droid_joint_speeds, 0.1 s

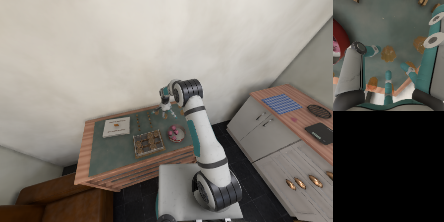R joints -16 54 81 0 45 31, 662 176 90, 0 0 -100, 96 -27 0, 66, tips 0 -41 146, 112 -36 130, 24 34 147, -24 33 146, -111 -36 131. Torso joints 838. Base. Camera 21 186 899, 64 -2 -77, -3 -100 0

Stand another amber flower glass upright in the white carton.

[0.00, 0.02, -0.03, 0.00, 0.00, 0.00, 0.58, 0.000, 0.000, 0.000, 0.000, 0.000, 0.000, 0.000, 0.000, 0.000, 0.000, 0.000, 0.000, 0.000, 0.000, 0.000, -0.001, 0.000, 0.000, 0.00]
